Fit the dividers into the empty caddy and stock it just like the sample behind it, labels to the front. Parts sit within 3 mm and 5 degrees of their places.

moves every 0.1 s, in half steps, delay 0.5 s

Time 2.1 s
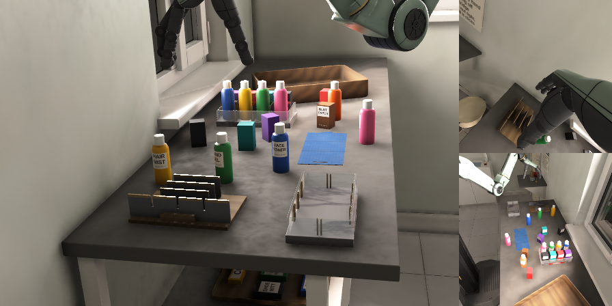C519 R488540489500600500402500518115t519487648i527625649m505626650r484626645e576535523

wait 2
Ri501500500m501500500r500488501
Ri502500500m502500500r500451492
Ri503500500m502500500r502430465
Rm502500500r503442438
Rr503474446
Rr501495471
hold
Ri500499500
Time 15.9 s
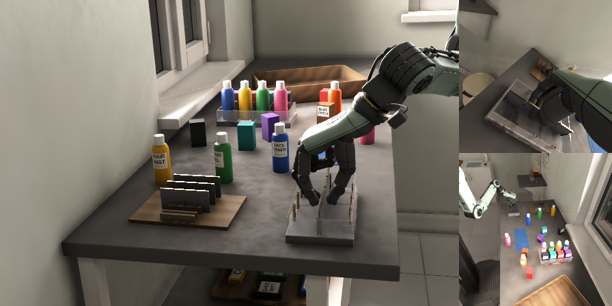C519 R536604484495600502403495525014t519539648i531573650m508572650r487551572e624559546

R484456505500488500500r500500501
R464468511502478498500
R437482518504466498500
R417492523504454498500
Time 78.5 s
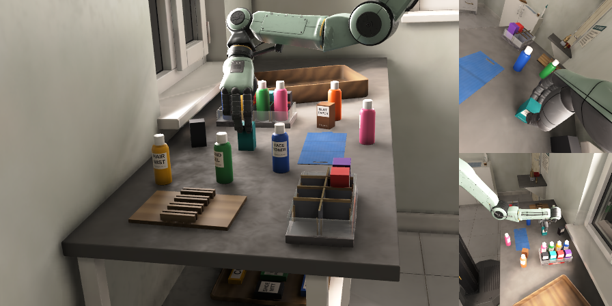C519 R505600594500600500478500403029t520533648i531582650m508581650r487548576e583543586

R501454404500534498500r500501497
R504472386498540498500
R510486376498544500500r500501497
R516496374500546502500
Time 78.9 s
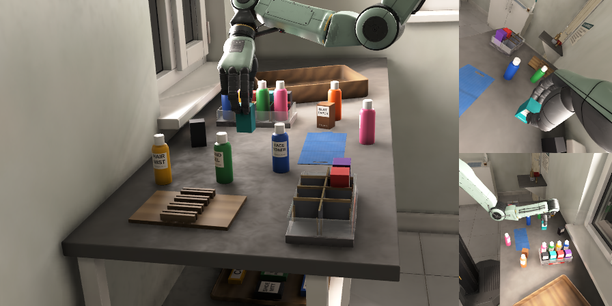C519 R505584588500600500463500407029t520533648i530581650m509580650r487549572e587546582

R522500381500546502500
R524500389498544502500r500501499
R526500395498542500500
R529500403498540500500
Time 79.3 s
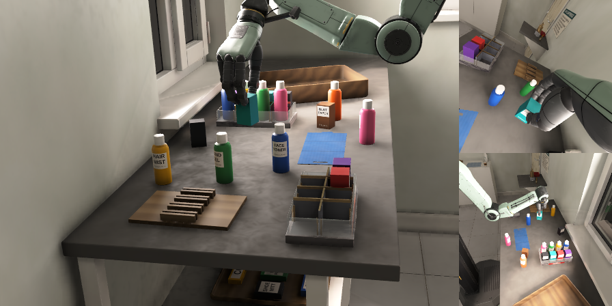C519 R506577564501600500437501422029t520533648i530581650m509580650r487550569e597553569

R531500407498538502500
R533500411498536502500
R537500413498536500500
R539502417498534500500
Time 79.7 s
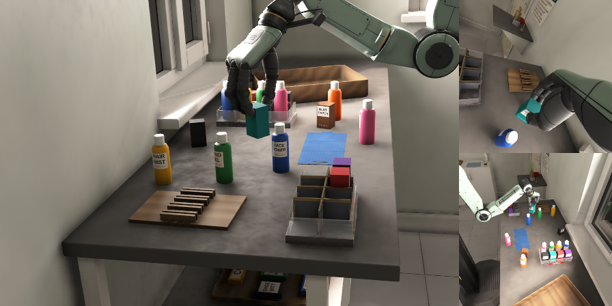C519 R512577539500600501414501448029t520533648i530581650m509580650r487551567e611558559

R541502419498532500500
R543500419500532500500
R545500418500530500500
R551500416498530498500
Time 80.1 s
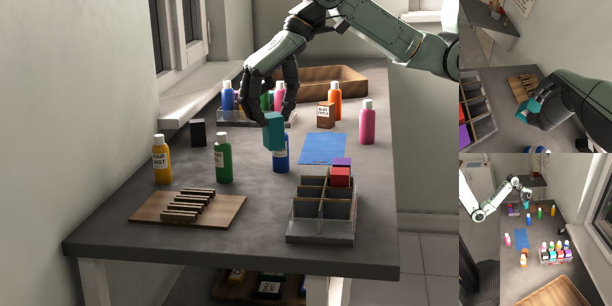C519 R519577519500600500403500475029t520533648i530581650m509580650r487551567e620560554

R553502418498530498500
R548510432500524498500
R540518445500520498500
R525528467498514498500
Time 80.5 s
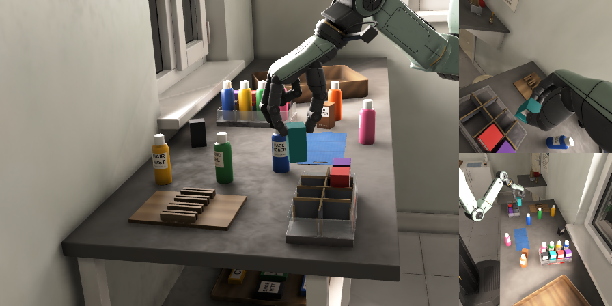C519 R529577501499600500400499500029t520533648i530581650m509580650r487551567e622560550

R513532484498508500500
R504522496
hold
R500500500500500498500
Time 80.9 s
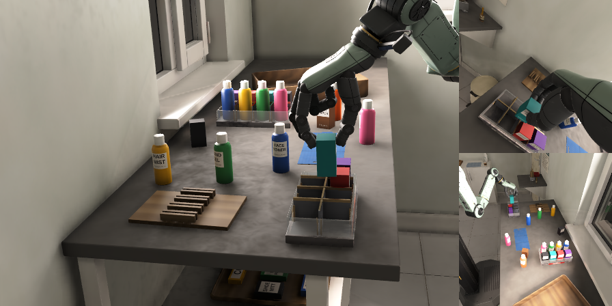C519 R540579485499600500402499520029t520533648i530581650m509580650r487551567e621559543

hold
hold
R500510500502498502500
R502522500502496502500
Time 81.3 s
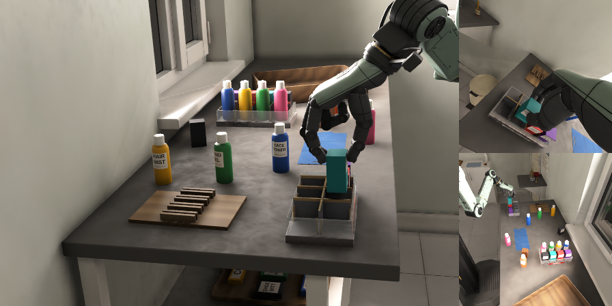C519 R542584483499600500403499524029t520533648i530581650m509580650r487551567e622559543

R502536500500496502500
R502546500
R502546500
R500536500
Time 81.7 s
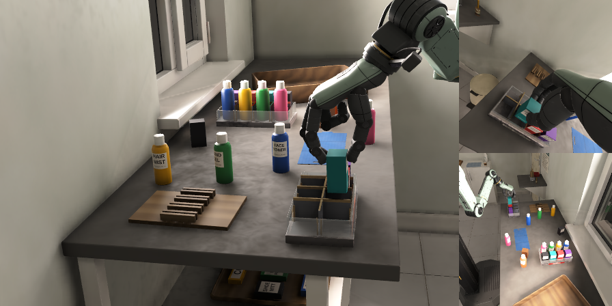C519 R542585483499600501403499524029t520533648i530581650m509580650r487551567e622559543

R500526502500500500500
R500516502
R500506500
R500502500
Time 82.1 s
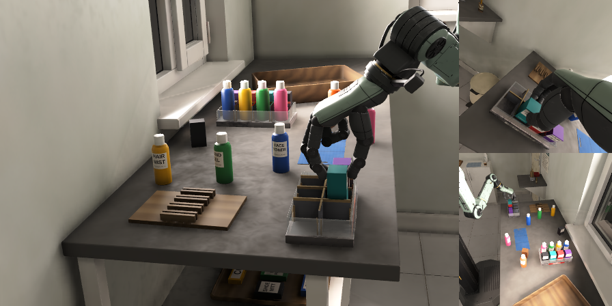C519 R542594483499600501402498522029t520533648i530581650m509580650r487551567e624559546

hold
hold
Rt501505499i500498499m499497499
Rt500501500i500501500m500500501
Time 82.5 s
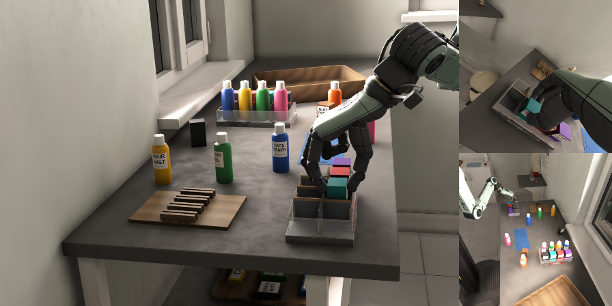C519 R542598483498600501402498522029t520532648i530581650m509580650r487551567e625559547

Rt500499500m500501500
Ri500501500
Rt500499500i500501500m500501499
Ri500502500m500502500
Rt500495500i500505500m500506500r500500501
Rt500493500i500505500m500506500r500498506
Rt500495500i500504500m500505500r500497508
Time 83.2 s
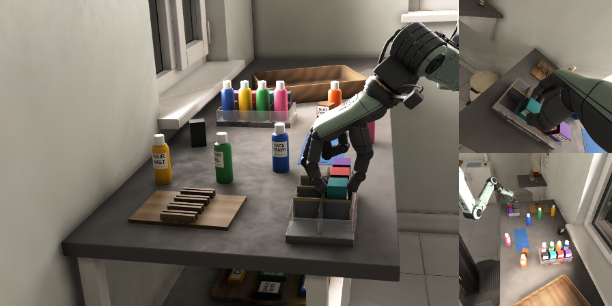C519 R542598483498600501402498522032t519530649i530582650m508581650r487551567e625560547

Rr500497508
Rt500499500r500499506
Rr500500504
R500488500
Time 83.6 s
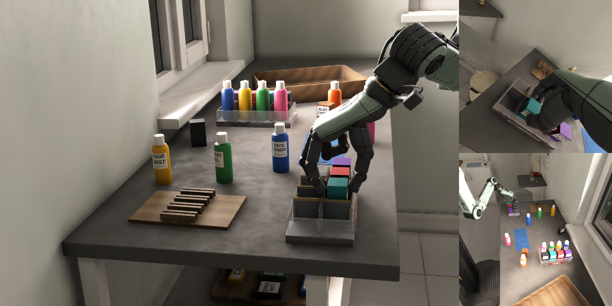C519 R542598483499600501402498522041t519526649i530587650m508587650r487551569e625560547

R500466502
R494458514500504500500r500500501
R483466533500508500500
R470480557498512500500
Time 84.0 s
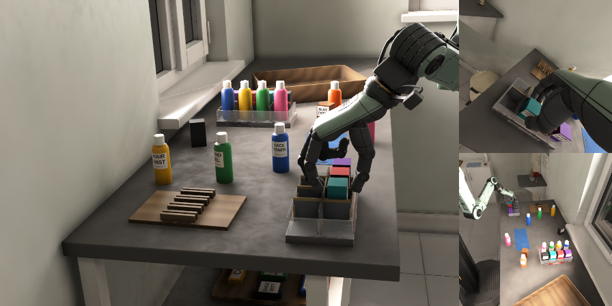C519 R542598483499600501402498522046t519524648i530589650m508589650r487548578e625560547

R457492579496518502500
R449498596496524502500
R444500606494528502500
R442500612494530504500
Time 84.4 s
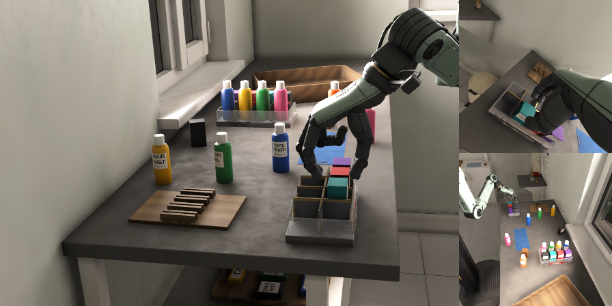C519 R540590486498600500403498525046t519524649i530589650m508589650r487548579e624559546

R440500614496532506500
R440500612496534506500
R442500612496536506500
R442500614496538506500
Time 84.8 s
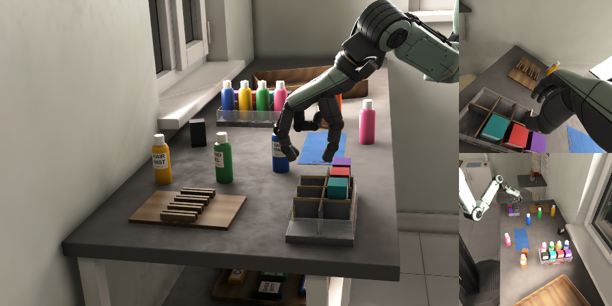C519 R529589506498600496409500541046t519524649i530589650m508589650r487548580e624560551

R440500612496538508500
R440500612496538508500
R440498612496538508500
R440498614498536508500
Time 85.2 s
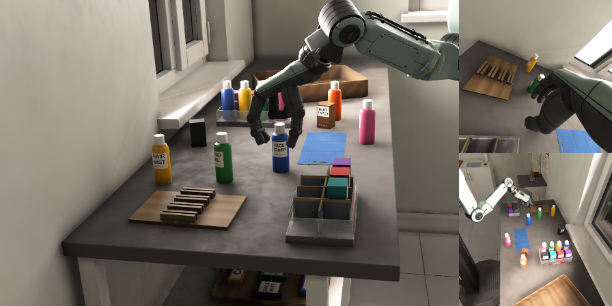C519 R516589531493599492422500563046t519524649i530589650m508589650r487548580e621560553

R440500614500536508500
R440500612500536508500
R440498610498534508500
R442498608500532508500
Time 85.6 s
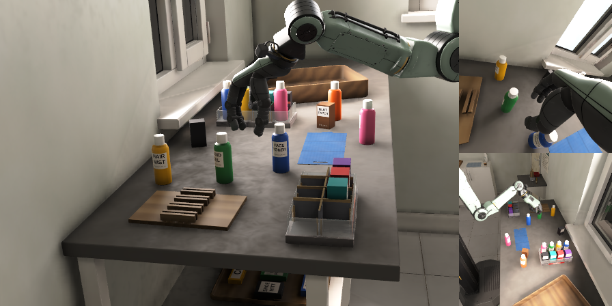C519 R502589556486599490443500582046t519524649i530589650m508589650r487548580e612558554

R442500608500530508500
R447500596500524506500
R457502581502518504500
R468512557502514504500
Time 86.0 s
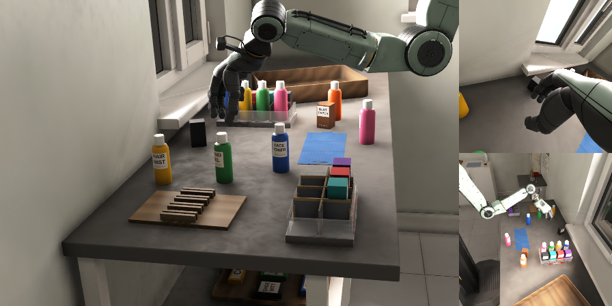C519 R488589581479597492467501594046t519524649i530589650m508589650r487548580e598554559

R481522533502510504500
R491522516502506504500
R496512504
hold
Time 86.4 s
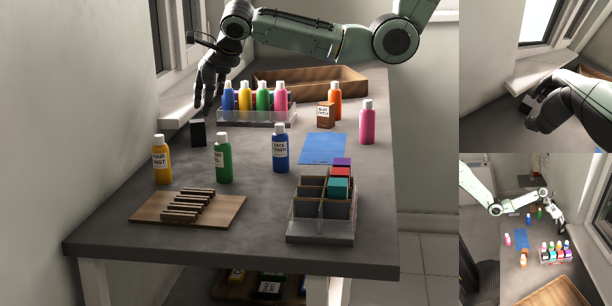C519 R477590603475597496485501599046t519524649i530589650m508589650r487548580e585548565

hold
hold
R500508498
R500516498
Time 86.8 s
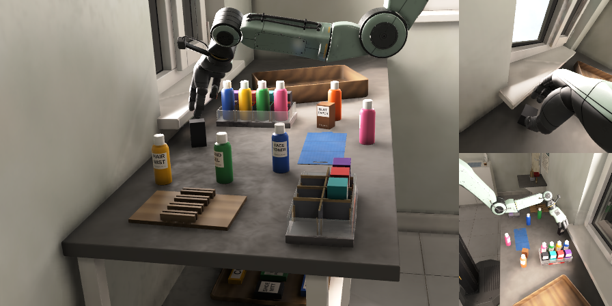C519 R474594608472596497490500600046t519524649i530589650m508589650r487548580e582546567

R500524500
R500528500
R500526500
R500520500
R500510500
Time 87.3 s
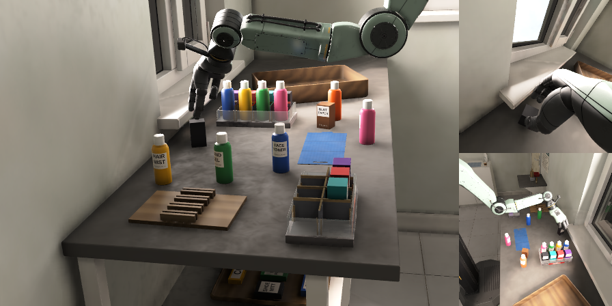C519 R474595608472596497490500600046t519524649i530589650m508589650r487548580e582546566

hold
R502500500500500498500
hold
hold
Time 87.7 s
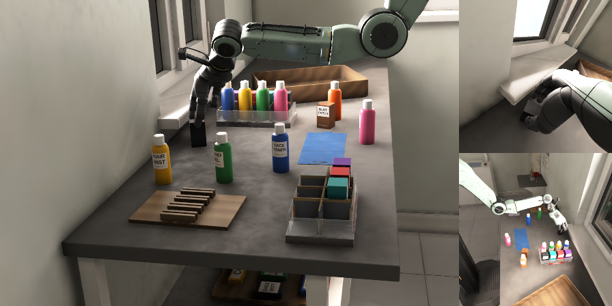C519 R474601608472596497490500600046t519524649i530589650m508589650r487548580e582546566

Rt500501500i500499500m500499500
Rt500505500i500495500m500495500
hold
Rt500504500i500495500m500495500
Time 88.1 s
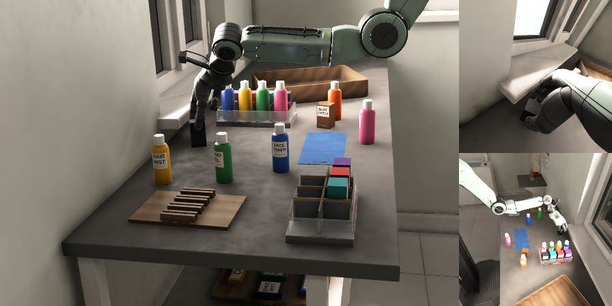C519 R474601608473596498490500600046t519524649i530589650m508589650r487548580e582546566

Rt500504500i500495500m500495500
Ri500495500m500495500
Rt500504500i500495500m500495500
Rt500501500i500499500m499500500
Rt500505499i500499499m500499499r500500499
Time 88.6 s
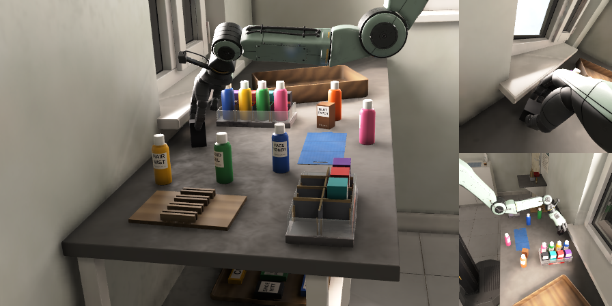C519 R474601608473596498490500600036t519528648i530584650m508584650r487548580e582546566

Rt501509498i500497499m500497499r500500496
R500498500t501510498m500496499
R502482498500502500500t501510498i499495499m500495499r500500496
R506466496500504500500i499494499m500494498r500500497
R520468491500506500500r500500497
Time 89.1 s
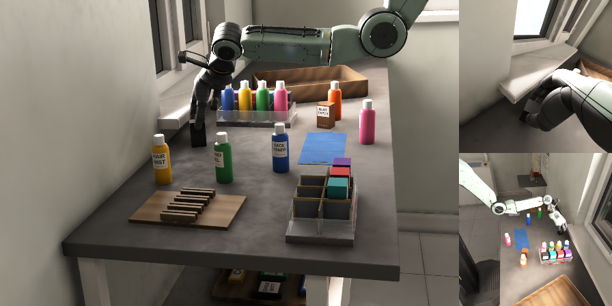C519 R474601608473596498490500600031t519530649i531580650m508581650r487548579e582546566

R537478485500508500500r500501497
R557488476500514500500
R571494468500518500500r500501497
R579500465500520500500
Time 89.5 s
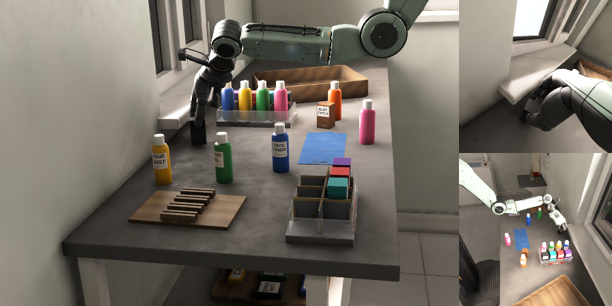C519 R474598607473596498492500600029t520531648i531580650m508580650r487548574e582546566

R581502465500520500500r500501497
R573504469500518498500
R561506474500514498500
R541516481500510498500r500502499
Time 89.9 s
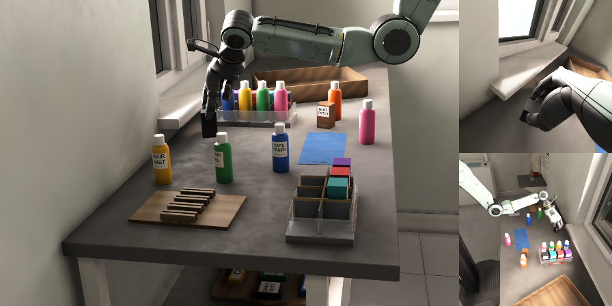C519 R486594602472596501502500600029t520531649i531579650m509580650r487549571e591551563

R522524489
R508516496498502498500
hold
R500500500
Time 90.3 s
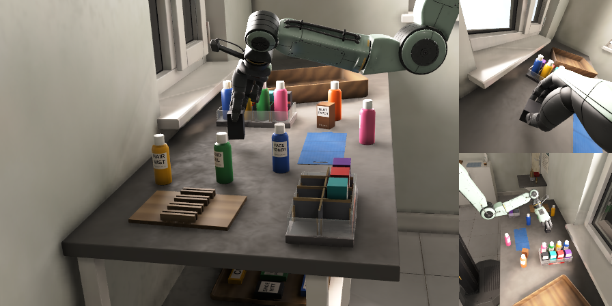C519 R503595596472596505515499599029t520531649i531579650m509580650r487550568e603556560

hold
R500502500
R500508500500502500500
R502514502498504500500
